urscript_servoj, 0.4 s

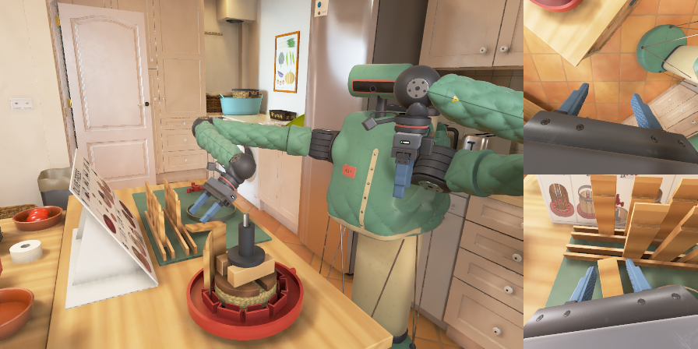R joints 98 52 -99 132 -139 81 78, 725 -170 71, 76 -5 -65, 8 -98 17, 53. L joints 126 73 -94 132 118 -105 -8, 493 342 260, 0 0 -100, -94 -34 0, 76. Torso joints 546. Base. Camera 1150 674 476, -60 -75 -28, -79 62 2
servoj([1.7062, 0.8989, -1.7354, 2.2976, -2.4270, 1.4190, 1.3571]) # right
rq_move(132) # right
servoj([2.1934, 1.2688, -1.6440, 2.2952, 2.0581, -1.8296, -0.1402]) # left
rq_move(79) # left
set_torso([0.546])
set_base([0.000, 0.000, 0.0000])

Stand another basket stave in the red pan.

servoj([1.6657, 0.9063, -1.7435, 2.3063, -2.4719, 1.3997, 1.3747]) # right
set_base([0.000, 0.000, -0.0001])
